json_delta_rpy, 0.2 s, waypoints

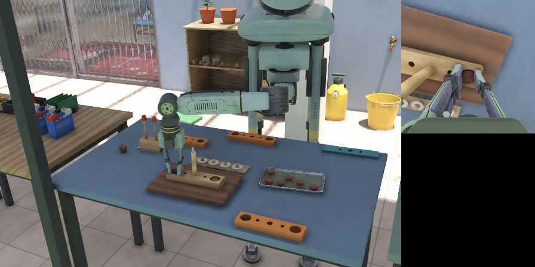R 664 -365 63, 0 0 -100, 2 -100 0, 24. Base. Camera 1984 62 826, -88 -22 -42, -21 98 -6

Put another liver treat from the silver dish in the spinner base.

{"arm": {"position": {"x": 0.1, "y": 0.1, "z": -0.3}, "grip": 0.39}, "base": {"forward": -0.1, "left": -0.1, "turn_left": 0.0}}
